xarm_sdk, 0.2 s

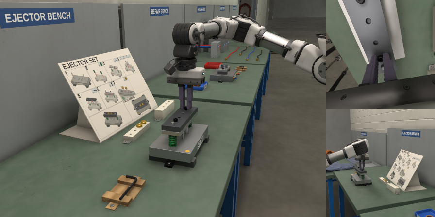R 611 343 136, -1 -1 -100, 99 16 -1, 12. Base. Camera 158 1130 435, 54 -78 -32, -83 -56 -2
arm.set_servo_cartesian([610.6, 342.6, 135.7, -179.3, 0.3, 99.3])
arm.set_gripper_position(91)
base.move(0.0, 0.0, 0.0)

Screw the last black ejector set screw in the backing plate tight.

arm.set_servo_cartesian([610.6, 343.5, 135.7, -179.8, 0.2, 68.8])
arm.set_gripper_position(0)
base.move(0.0, 0.2, 0.0)
